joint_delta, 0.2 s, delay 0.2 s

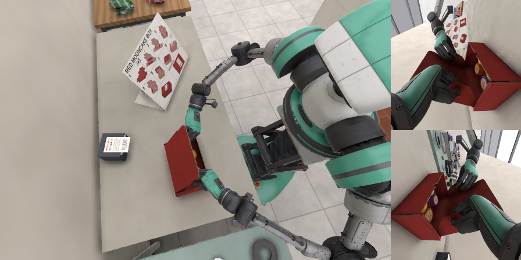R joints 31 51 -32 116 80 -37 -75, 525 -91 919, 71 25 -66, -10 96 25, 0, tips 16 42 122, 20 55 125, 4 55 124, -12 55 121, -27 56 109. L joints 25 51 -29 120 72 -34 -70, 520 96 921, 75 -21 -62, 5 96 -26, 0, tips 14 -41 123, 20 -56 125, 4 -55 124, -12 -59 121, -27 -58 109. Torso joints 231. Base. Camera 518 201 1639, -7 -40 -91, -97 23 -3

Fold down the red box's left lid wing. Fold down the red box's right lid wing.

R395486546471696543130501t500509497i500490496m500499499r500500500l500501500 L423511507471726583123500t504489496i501507497m500500500r500500500l499499500 B500500500
